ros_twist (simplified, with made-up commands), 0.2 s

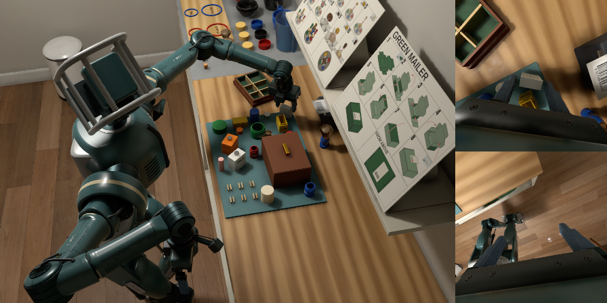R 259 -373 1119, 0 0 -100, 0 -100 0, 110. L 545 465 913, 11 20 -97, 89 -46 1, 58. Base. Camera 430 -1031 2242, -6 68 -73, 100 4 -4

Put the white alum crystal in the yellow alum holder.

right_twist: {linear: {x: 0.000, y: 0.000, z: 0.000}, angular: {x: 0.00, y: 0.00, z: 0.00}}
right_gripper: {position: 0.110}
left_twist: {linear: {x: 0.000, y: 0.000, z: 0.000}, angular: {x: 0.00, y: 0.00, z: 0.00}}
left_gripper: {position: 0.018}
cmd_vel: {linear: {x: 0.000, y: 0.000}, angular: {z: 0.00}}
